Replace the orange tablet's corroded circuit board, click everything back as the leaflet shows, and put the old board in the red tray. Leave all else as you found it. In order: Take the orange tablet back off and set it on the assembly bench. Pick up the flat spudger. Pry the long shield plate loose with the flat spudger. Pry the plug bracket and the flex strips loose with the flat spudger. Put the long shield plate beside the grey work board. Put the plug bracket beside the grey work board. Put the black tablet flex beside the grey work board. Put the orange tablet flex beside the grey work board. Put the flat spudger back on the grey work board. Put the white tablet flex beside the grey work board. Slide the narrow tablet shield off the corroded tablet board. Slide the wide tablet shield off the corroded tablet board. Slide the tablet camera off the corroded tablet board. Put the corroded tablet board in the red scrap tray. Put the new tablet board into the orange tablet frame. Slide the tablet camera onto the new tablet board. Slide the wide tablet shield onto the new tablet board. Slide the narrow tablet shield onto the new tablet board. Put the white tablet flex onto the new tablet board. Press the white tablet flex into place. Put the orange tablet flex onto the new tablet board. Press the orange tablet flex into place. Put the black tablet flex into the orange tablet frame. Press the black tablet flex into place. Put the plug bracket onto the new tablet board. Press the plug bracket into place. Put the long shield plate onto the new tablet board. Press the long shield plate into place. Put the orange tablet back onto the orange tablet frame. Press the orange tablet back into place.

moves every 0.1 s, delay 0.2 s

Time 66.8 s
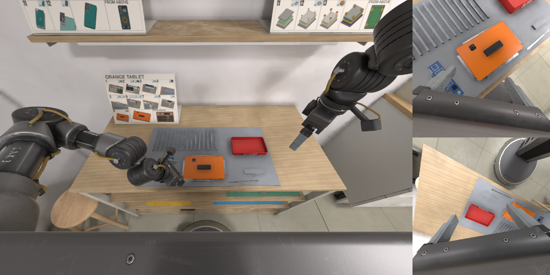C552 R581592314499600500424500435110e633510284 L475650312541583538567500426110e388574310 E500552

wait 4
R494503500501496500500e495495502
R487508500501490500476e488491506
R476515500500480500500e481494517
R466521501500472501500e475501527
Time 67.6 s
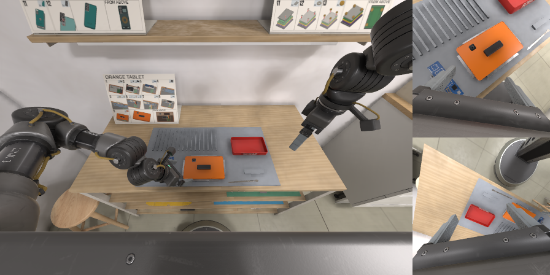C552 R580592314500600500425500434110e632510284 L475650312541583538567500426110e388574310 E500552

R457528503500464501500e467507537
R451532503501459501500e460512541
R448534502501456502500e455515541
R447533502500456502500
